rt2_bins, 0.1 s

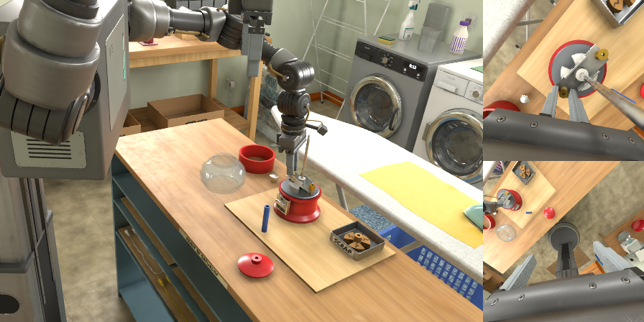R 379 -77 579, 0 0 -100, 0 -100 0, 110. L 584 310 131, 10 -6 -99, -50 -87 0, 21. Base. Camera 283 -896 828, 11 87 -49, 99 -7 8

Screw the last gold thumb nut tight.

0 128 128 128 128 128 128 0 128 128 128 128 128 102 227 128 128 128
